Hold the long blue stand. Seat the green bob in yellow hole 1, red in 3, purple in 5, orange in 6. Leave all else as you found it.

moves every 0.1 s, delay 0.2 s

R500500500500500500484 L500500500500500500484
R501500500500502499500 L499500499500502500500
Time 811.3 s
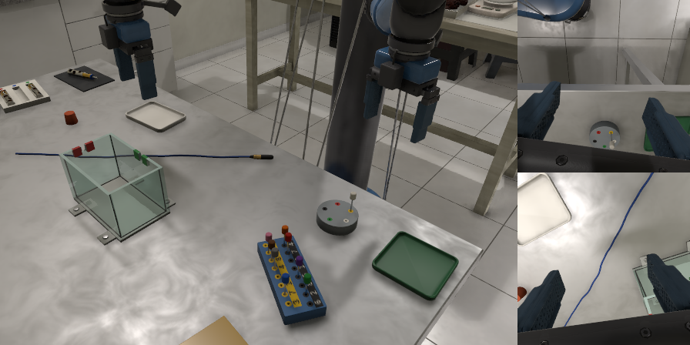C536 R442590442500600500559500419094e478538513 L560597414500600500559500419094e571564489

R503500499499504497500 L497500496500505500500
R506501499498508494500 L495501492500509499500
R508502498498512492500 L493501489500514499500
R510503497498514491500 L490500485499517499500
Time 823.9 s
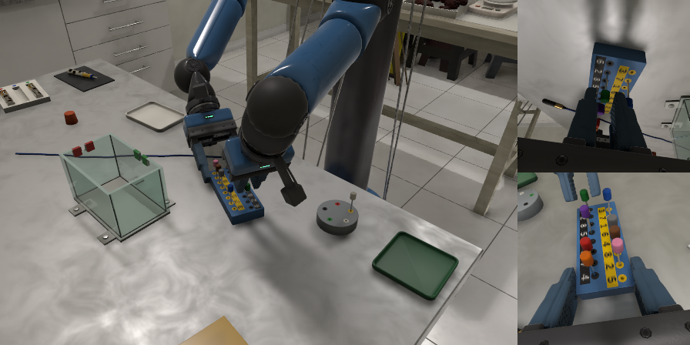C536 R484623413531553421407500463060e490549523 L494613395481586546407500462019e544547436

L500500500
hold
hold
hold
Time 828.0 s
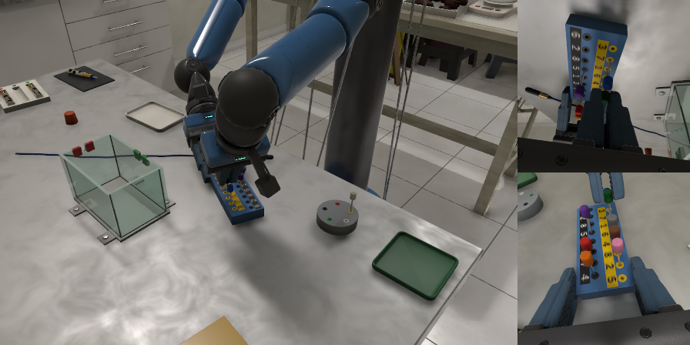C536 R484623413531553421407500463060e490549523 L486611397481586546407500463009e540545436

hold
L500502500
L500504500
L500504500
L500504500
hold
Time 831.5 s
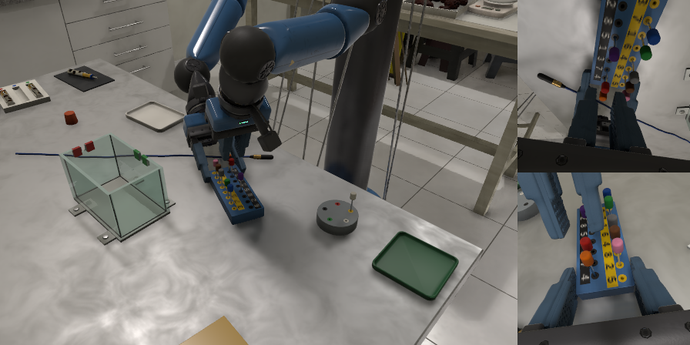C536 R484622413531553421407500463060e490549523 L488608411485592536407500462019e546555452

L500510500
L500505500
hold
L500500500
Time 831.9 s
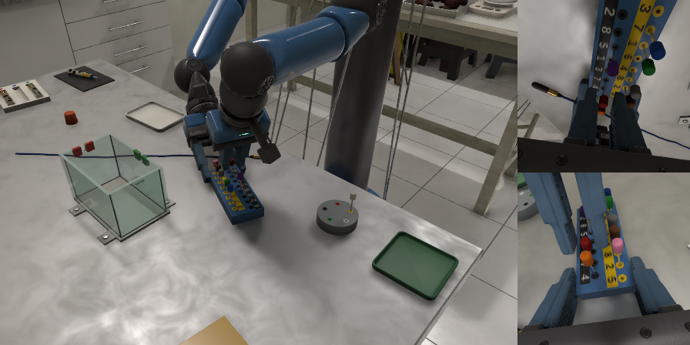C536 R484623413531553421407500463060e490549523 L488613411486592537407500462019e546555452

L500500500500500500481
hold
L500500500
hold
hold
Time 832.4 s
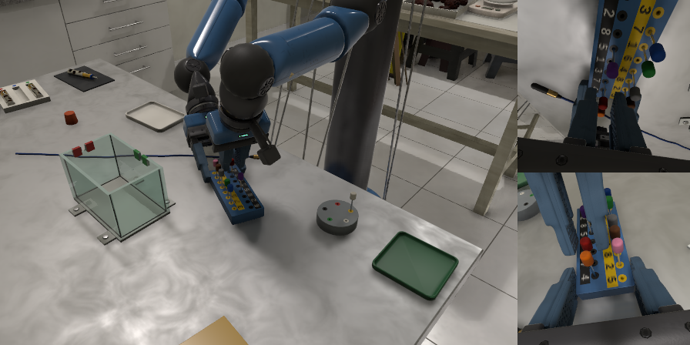C536 R484623413531553421407500463060e490549523 L488614411486592537407500462019e546555452

hold
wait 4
L500493500
L500486500
L501477501
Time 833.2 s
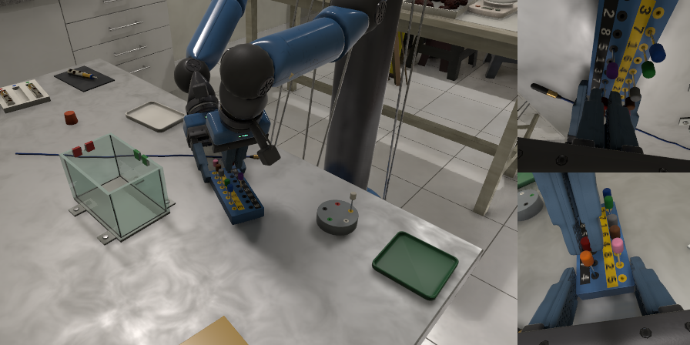C536 R484623413531553421407500463060e490549523 L488614411486592537407500462009e546555452

L500471501
L498473498
L496479494500500500500
L497490485
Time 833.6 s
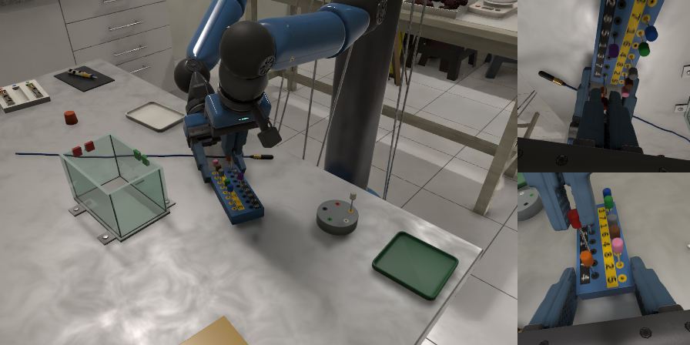C536 R484623413532553421407500463060e490549523 L488606411485592536407500462009e546555452

L500501478
L504513477
L506520482
L505517490
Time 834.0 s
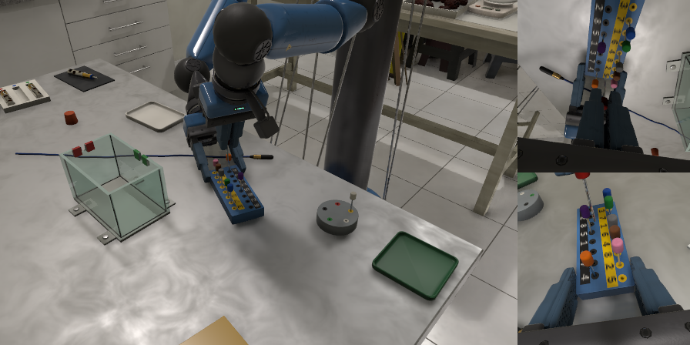C536 R484622413531553421407500463060e490549523 L486599406485592536407500462009e543552447

L502511496
hold
hold
hold
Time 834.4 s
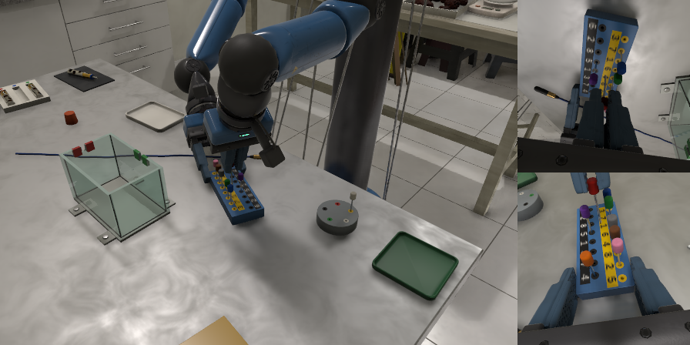C536 R484623413531553421407500463060e490549523 L488607400485592536407500462009e543551444

hold
L503500494
L506500487
L507500479
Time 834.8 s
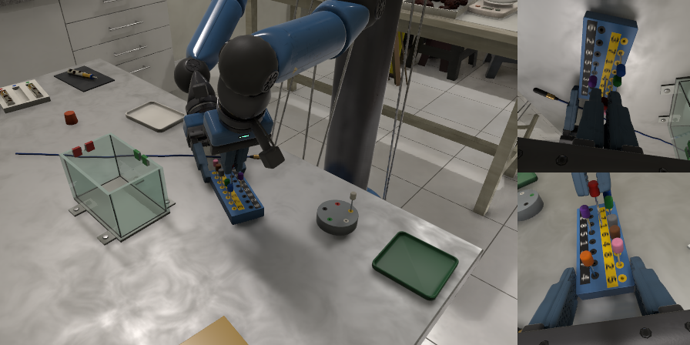C536 R484623413531553421407500463060e490549523 L488607400485592536407500462009e543551444

L507502475
L502505480
L496507488
L496506495
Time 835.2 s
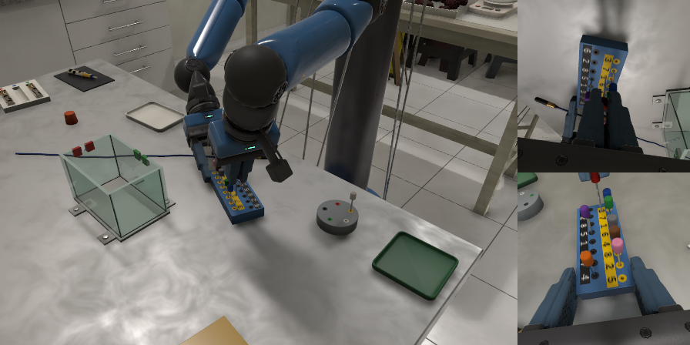C536 R484622413531553421407500463060e490549523 L491608391485592537407500462009e542547437

L498503499
L500502501
L500501501
L500502501
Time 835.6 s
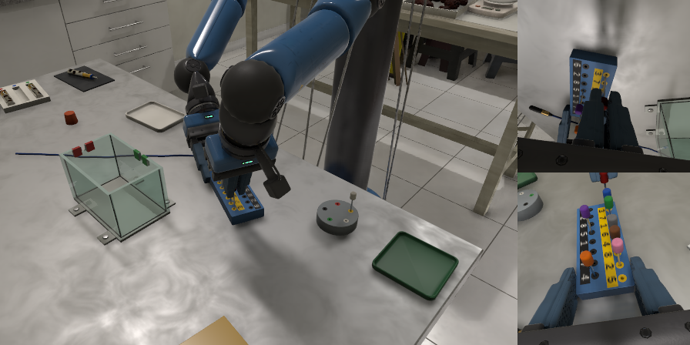C536 R484623413532553421407500463060e490549523 L489611388485592536407500462009e540544434

L500503500
hold
hold
hold
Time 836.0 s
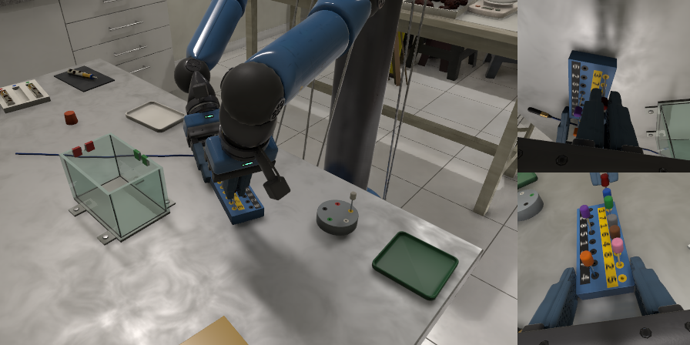C536 R484623413531553421407500463060e490549523 L489612388485592536407500462009e540544434

L500502501
L500504501
L500505500
L500504500
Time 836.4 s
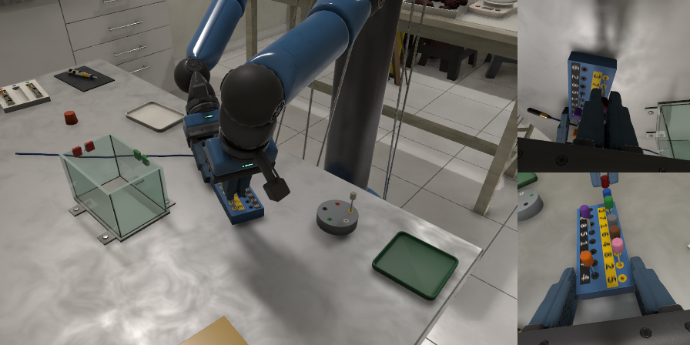C536 R484623413531553421407500463060e490549523 L489612388485592536407500462009e540544434

hold
hold
L501500500500500500510
hold
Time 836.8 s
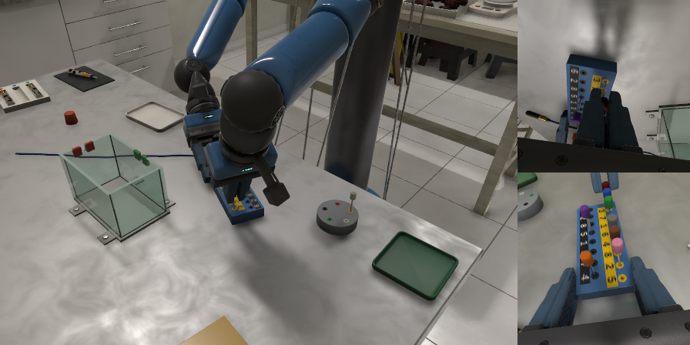C536 R484623413531553421407500463060e490549523 L489614388485592536407500462009e539543433

hold
L500500500
hold
hold
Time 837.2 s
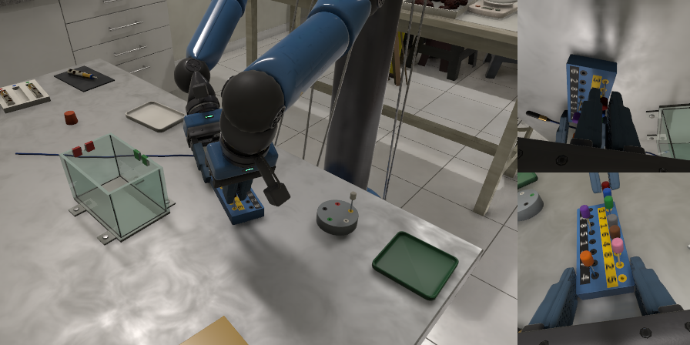C536 R484622413532553421407500463060e490549523 L490614388485592536407500462018e540543433

L500494501
L500484501
L501479505
L502481514501500501500
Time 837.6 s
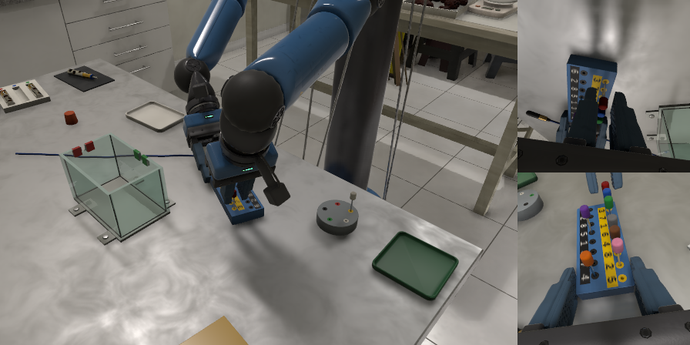C536 R484623413531553421407500463060e490549523 L489613388485592536407500462019e540543433

L503489524502500501500
L504496530503500501500
L504502527503500501500
L503506518503500501500
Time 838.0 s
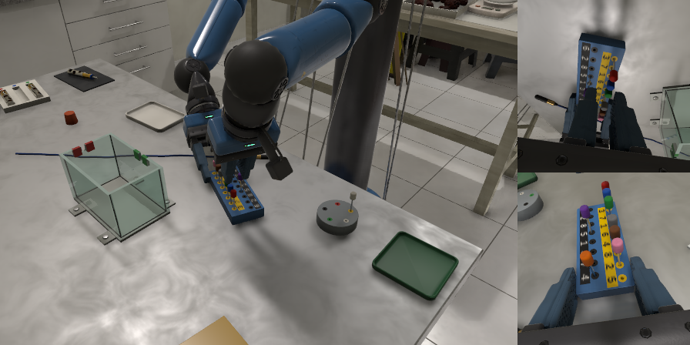C536 R484623413532553421407500463060e490549523 L490606394484592537407500462019e542548439

L501506509
hold
hold
hold
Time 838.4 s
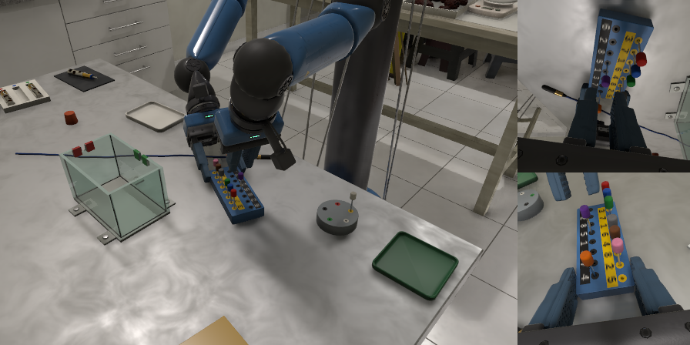C536 R484622413531553421407500463060e490549523 L491607402483590540408500462019e545552445

hold
L501506500
L501511500
L500512500
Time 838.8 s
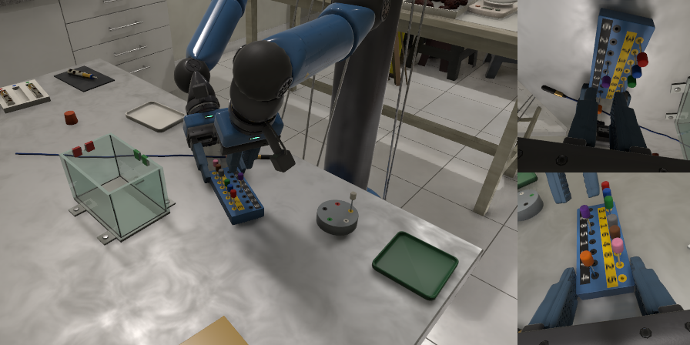C536 R484623413531553421407500463060e490549523 L491608402483590541407500462019e545552445

L500510500
L500506500
L500501500
hold
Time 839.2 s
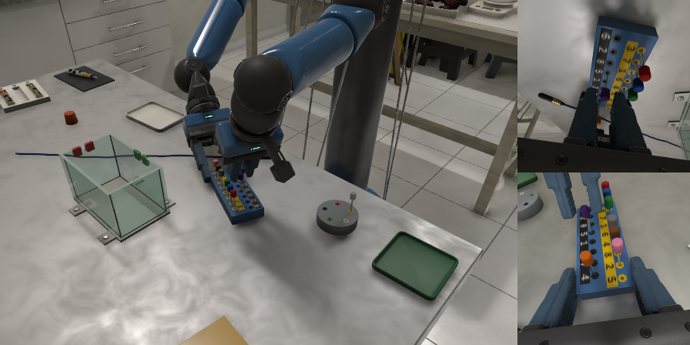C536 R484623413531553421407500463060e490549523 L492613402483590541407500462019e545552444

L500499500500500500481
hold
L500500500
hold
hold
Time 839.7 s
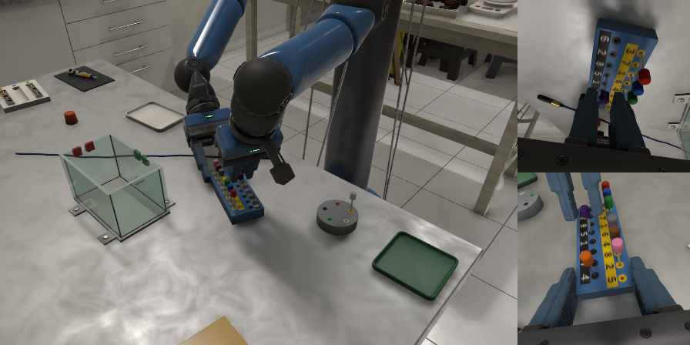C536 R484623413531553421407500463060e490549523 L492613402483590541407500462017e545552444

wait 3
L500494500
L500486500
L500477501
L500471501
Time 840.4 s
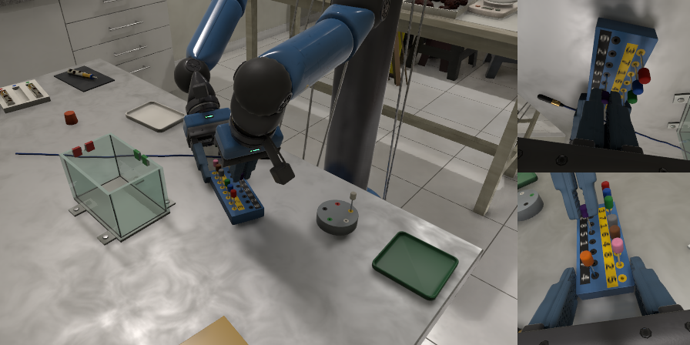C536 R484622413531553421407500463060e490549523 L491612402483590541407500462009e545552444

L497473501
L493479503
L487490511
L482501519
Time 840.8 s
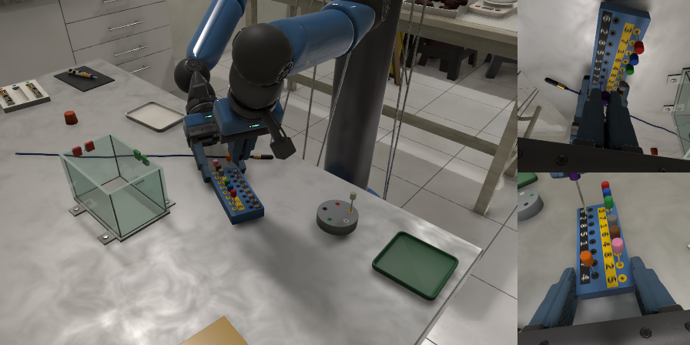C536 R484622413532553421407500463060e490549523 L491601402483590540408500462009e545552445

L484513523
L489520521
L495518513
L498511505
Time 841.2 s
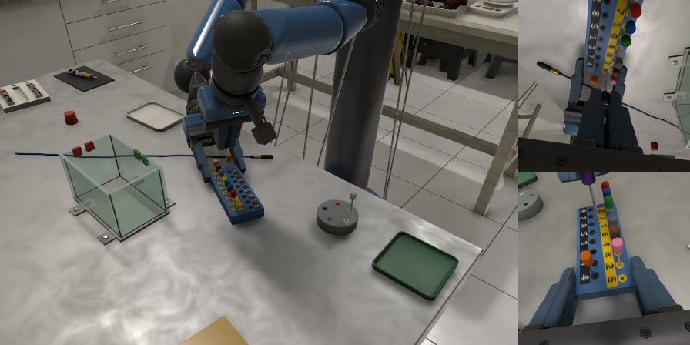C536 R484623413531553421407500463060e490549523 L485601409484590541407500462009e543553448

L500505502
hold
hold
hold
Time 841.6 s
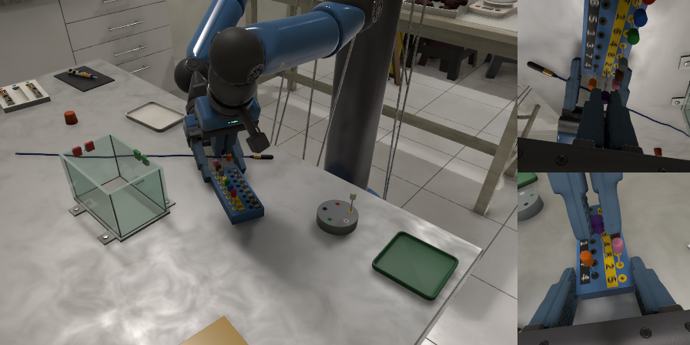C536 R484622413531553421407500463060e490549523 L483607412483590541407500462009e544554450

L496500506
L492501511
L489504508
L489507503
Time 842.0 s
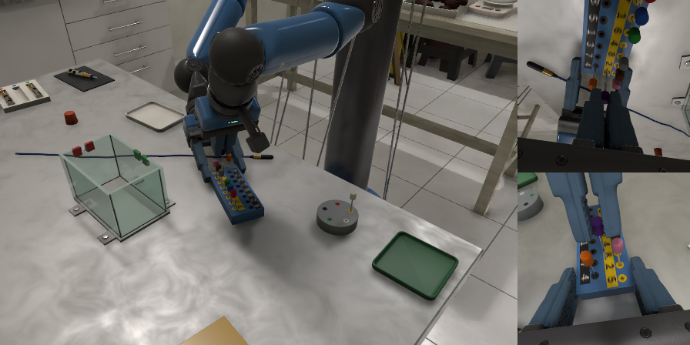C536 R484623413531553421407500463060e490549523 L482607413483590541407500462009e544554451

L493506500
L498503500
L500502500
L501502501
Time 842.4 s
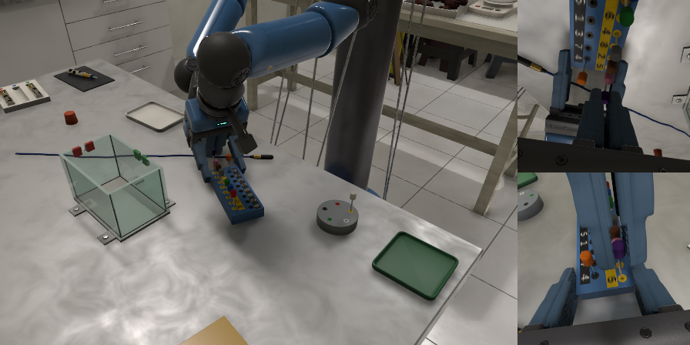C536 R484623413531553421407500463060e490549523 L478610416484590541407500462009e542553451

L500502501
L500503500
hold
hold
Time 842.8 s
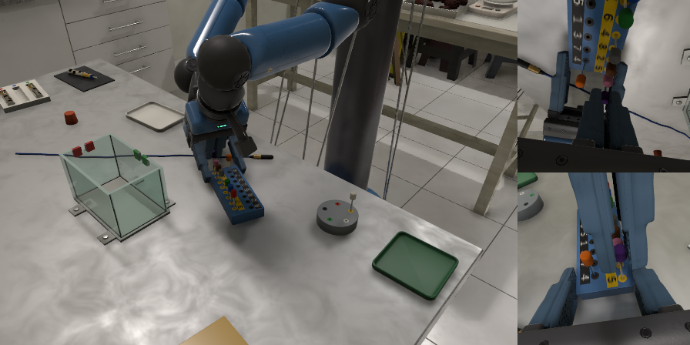C536 R484623413531553421407500463060e490549523 L478611416483590541407500462009e542553451

hold
hold
L500502501
L500504501
L500505500
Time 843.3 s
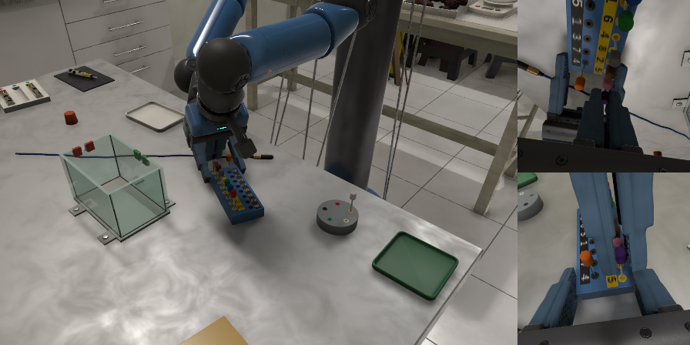C536 R484622413531553421407500463060e490549523 L478611416483590541407500462009e542553451

L500504500
hold
hold
L500501500500500500510
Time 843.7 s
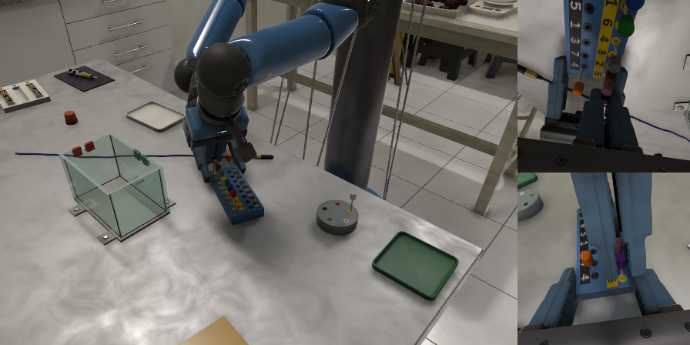C536 R484623413532553421407500463060e490549523 L478613416484590541407500462009e541553451

hold
hold
hold
hold
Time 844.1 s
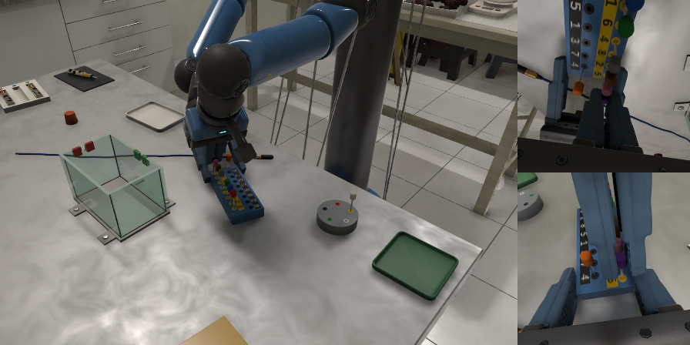C536 R484623413531553421407500463060e490549523 L478613416484590541407501462009e541553450

hold
L500497501
L501489501
L502482500
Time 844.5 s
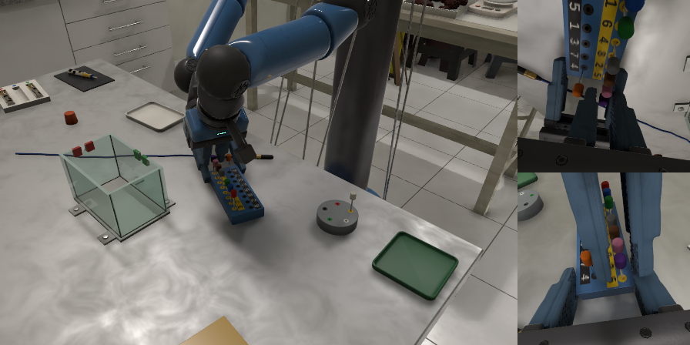C536 R484622413532553421407500463060e490549523 L478614416484590541407500462019e541553450

L510482501501500501500
L518486502503500502500
L518496502505500502500
L513505501505500502500
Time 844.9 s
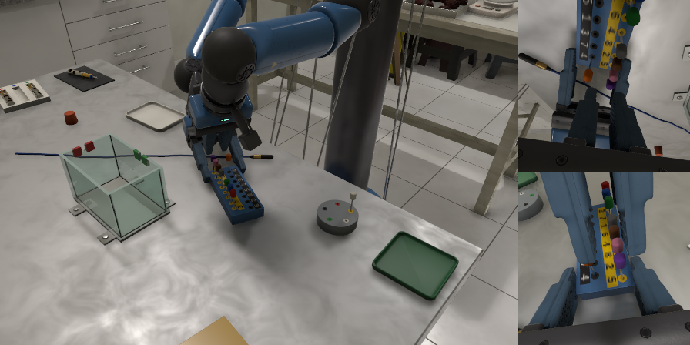C536 R484623413532553421407500463060e490549523 L481607416483589542408500462019e543554451

L507505501
hold
hold
hold
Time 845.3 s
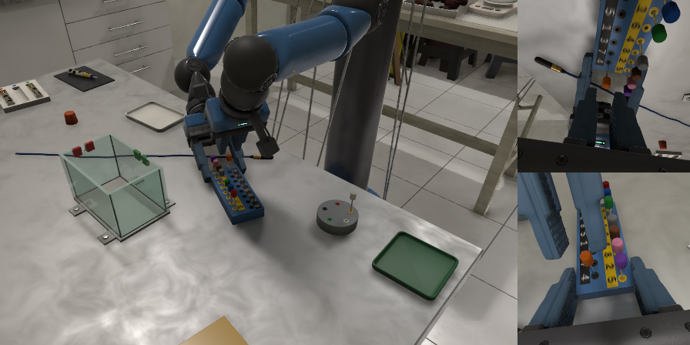C536 R484623413531553421407500463060e490549523 L486607416481586546408500462019e546555452

L500505500
L500510500
L500511500
L500509500
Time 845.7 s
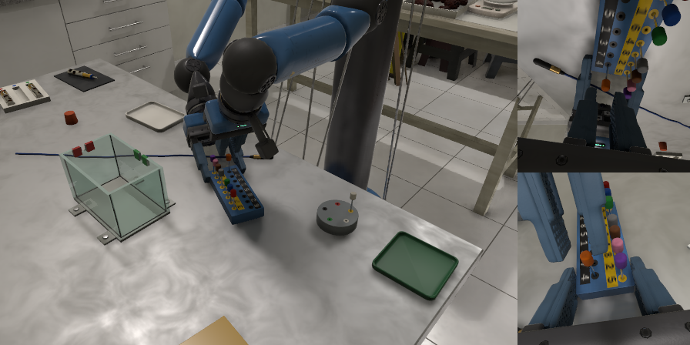C536 R484622413531553421407500463060e490549523 L486608416481587546408500462019e546555452

L500505500
hold
hold
L500500501500501500481
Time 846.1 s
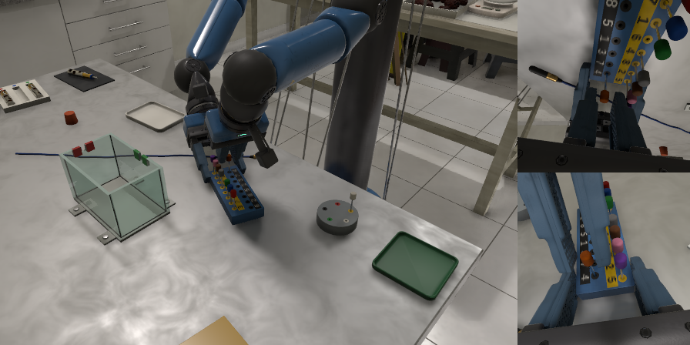C536 R484623413532553421407500463060e490549523 L486612416481586546408500462019e546555452

hold
hold
hold
hold
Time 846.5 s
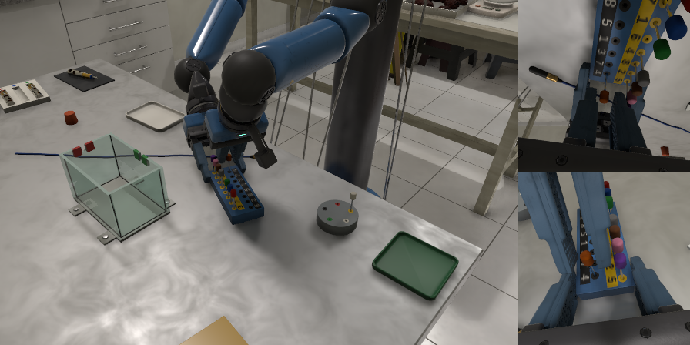C536 R484623413531553421407500463060e490549523 L486613416481586547407500463019e546555451

hold
L501500500
hold
hold
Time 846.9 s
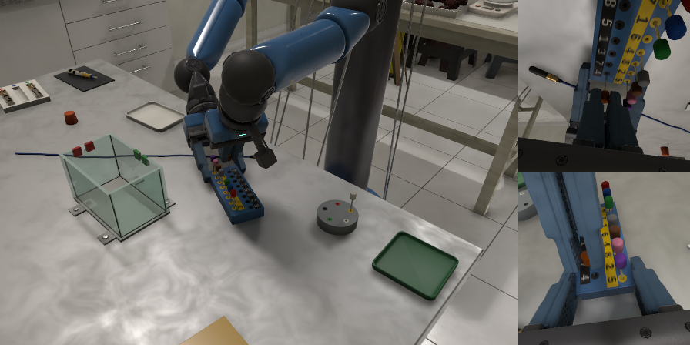C536 R484623413531553421407500463060e490549523 L485613416481586547407500463009e546555451

hold
hold
L500493500
L500487500
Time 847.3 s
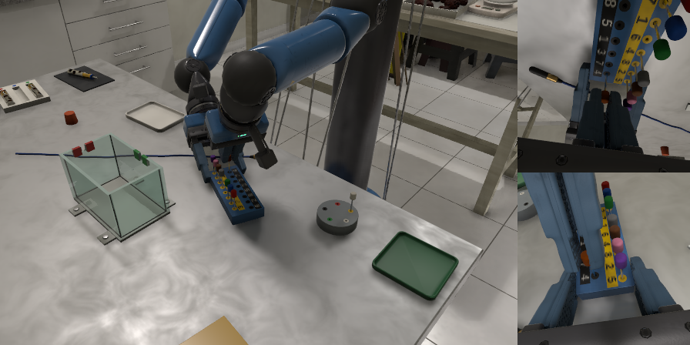C536 R484623413532553421407500463060e490549523 L486613416481586547407500463009e546555451

L499486500
L498488499
L495492494
L494495489
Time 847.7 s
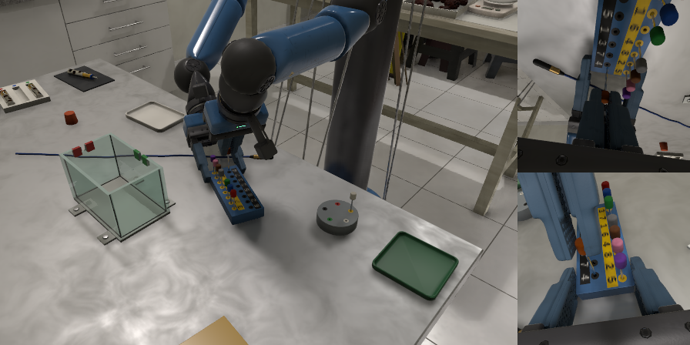C536 R484622413531553421407500463060e490549523 L485608416481587546407500463009e546555452

L497498486
L502500485
L507500481
L510500477
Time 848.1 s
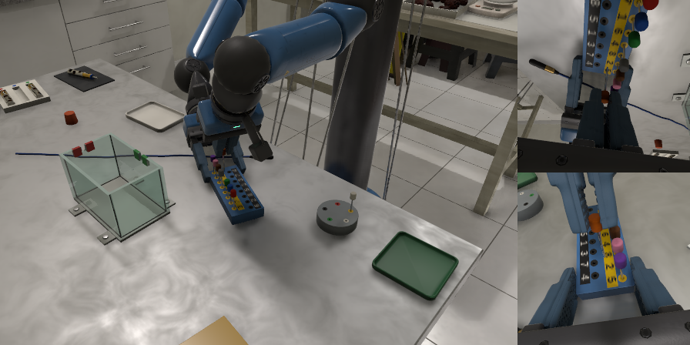C536 R484623413531553421407500463060e490549523 L484606411481586547407500463009e543553448

L510499479
L507499485
L503500492
L501500498
